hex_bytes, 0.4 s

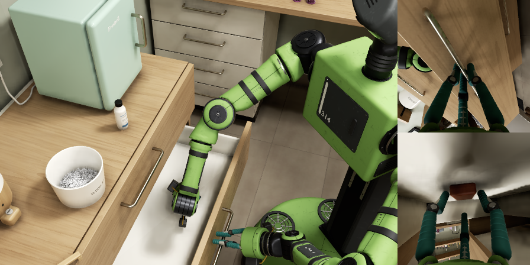R -50 1195 890, 1 66 75, -91 32 -27, 63. L 49 1110 640, -82 46 35, 43 89 -15, 16. Camera 1740, -1 72 69, 100 1 0

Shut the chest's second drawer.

5986BA5D5800800800626800800800800800800FF1
